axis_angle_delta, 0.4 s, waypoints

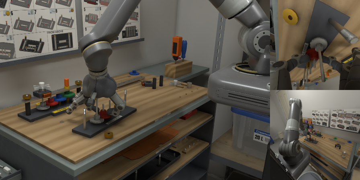R 495 261 934, 18 -35 -92, 93 35 5, 28, tips 0 -28 157, 30 118 162, 0 23 160, -30 120 161. Base. Camera -183 1071 1375, 53 -79 -32, -82 -57 4

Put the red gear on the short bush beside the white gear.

position: 0.0 0.0 1.3; gripper: 3.2; thumb: 0.0 -0.2 0.1; index: 0.0 0.6 -0.5; middle: 0.0 0.0 0.0; ring: 0.0 0.4 -0.4
base: 0.0 0.0 0.0
